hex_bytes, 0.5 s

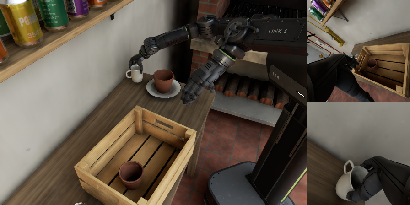R -101 739 1130, 0 100 0, -83 0 56, 57, tips 13 6 104, 18 75 105, 3 76 105, -11 71 103, -23 71 92. L 133 438 538, 1 100 0, 93 0 37, 81, tips 13 10 103, 18 -89 104, 3 -90 105, -11 -90 102, -24 -88 86. Camera 821, 0 66 75, 100 0 0

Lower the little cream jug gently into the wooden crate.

AD759D4517F980569E7B88008008008008008008008008008008008008008008007FB8047FE800800800000800800800800800800800800800800800800800800800
